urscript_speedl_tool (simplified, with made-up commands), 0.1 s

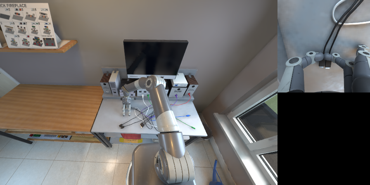R -137 914 612, -6 100 -7, 4 -6 -100, 0, tips 0 -12 158, 30 112 168, 0 8 160, -30 114 166. Base. Camera 920, 0 74 68, 100 0 0

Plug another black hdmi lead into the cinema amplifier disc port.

speedl(in_tool([-0.001, 0.000, -0.010, 0.00, 0.00, 0.00]), a=5)
rq_move(255)
set_thumb([0.000, 0.000, 0.000])
set_index([0.000, -0.016, 0.013])
set_middle([0.000, 0.000, 0.000])
set_ring([0.000, -0.010, 0.008])
set_base([0.000, 0.000, 0.00])
